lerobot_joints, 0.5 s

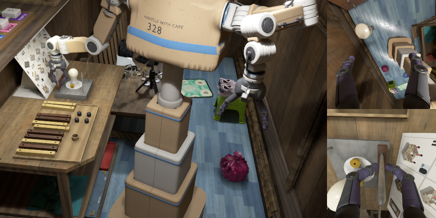R joints -1 18 90 63 2 -82 -23, 5 -660 77, -3 0 -100, 35 -94 -1, 13, tips 0 -15 145, 0 15 146. L joints 129 45 -125 92 -84 26 -140, 400 393 467, 0 0 -100, 0 -100 0, 126, tips 0 75 146, 0 -74 147. Torso joints 734. Base. Camera 1339 476 1113, -77 -29 -57, -40 91 7
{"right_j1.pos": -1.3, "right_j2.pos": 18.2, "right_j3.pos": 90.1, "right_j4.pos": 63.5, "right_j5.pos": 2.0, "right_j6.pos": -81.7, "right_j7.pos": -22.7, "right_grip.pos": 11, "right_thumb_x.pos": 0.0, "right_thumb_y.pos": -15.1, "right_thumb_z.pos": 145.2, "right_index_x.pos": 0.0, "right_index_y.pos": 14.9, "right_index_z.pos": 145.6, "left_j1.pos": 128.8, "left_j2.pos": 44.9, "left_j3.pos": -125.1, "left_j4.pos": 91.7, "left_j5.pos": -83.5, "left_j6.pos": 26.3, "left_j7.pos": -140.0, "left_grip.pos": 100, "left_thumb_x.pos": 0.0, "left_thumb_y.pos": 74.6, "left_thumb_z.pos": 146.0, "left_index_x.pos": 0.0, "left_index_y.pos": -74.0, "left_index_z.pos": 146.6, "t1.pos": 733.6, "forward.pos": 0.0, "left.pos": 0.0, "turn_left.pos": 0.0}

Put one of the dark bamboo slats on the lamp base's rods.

{"right_j1.pos": -1.2, "right_j2.pos": 19.5, "right_j3.pos": 90.1, "right_j4.pos": 57.3, "right_j5.pos": 1.9, "right_j6.pos": -76.8, "right_j7.pos": -22.6, "right_grip.pos": 12, "right_thumb_x.pos": 0.0, "right_thumb_y.pos": -17.3, "right_thumb_z.pos": 145.2, "right_index_x.pos": 0.0, "right_index_y.pos": 17.0, "right_index_z.pos": 145.7, "left_j1.pos": 128.8, "left_j2.pos": 44.8, "left_j3.pos": -125.1, "left_j4.pos": 91.7, "left_j5.pos": -83.5, "left_j6.pos": 26.2, "left_j7.pos": -140.0, "left_grip.pos": 100, "left_thumb_x.pos": 0.0, "left_thumb_y.pos": 74.6, "left_thumb_z.pos": 146.0, "left_index_x.pos": 0.0, "left_index_y.pos": -74.0, "left_index_z.pos": 146.6, "t1.pos": 733.7, "forward.pos": -0.1, "left.pos": 0.0, "turn_left.pos": 0.0}
